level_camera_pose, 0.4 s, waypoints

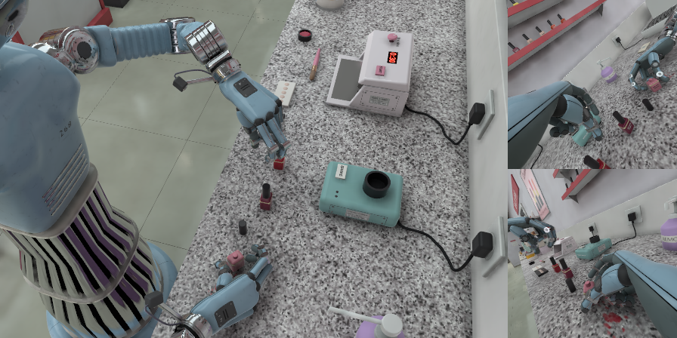R -52 786 386, -26 53 81, 94 -6 34, 53, tips 16 59 127, 25 136 128, 7 120 127, -9 63 72, -20 61 62. L 7 683 597, 9 99 -9, -67 13 73, 34, tips 16 -64 127, 25 -115 128, 6 -114 127, -9 -63 71, -21 -60 63. Camera 815, -1 78 62, 100 2 0
R487697346474553581594494534053t500500500i500500500m500500500r500500500l500500500 L502671399509599491433513573034t500500500i500500500m500500500r500500500l500500500

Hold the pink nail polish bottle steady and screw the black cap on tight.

R487696346474553581594494534053t500499500r500500499l501500500 L495669382510599492443512581034i500500499l501500500
